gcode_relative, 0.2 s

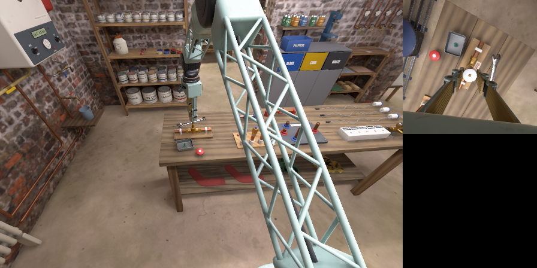R 930 181 167, 0 0 -100, 95 31 0, 40. Camera 62 202 815, 73 -7 -68, -9 -100 0

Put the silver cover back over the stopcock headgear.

G91 G1 X0.0 Y-0.1 Z-0.9 A0.0 B0.0 C0.0 S30.4
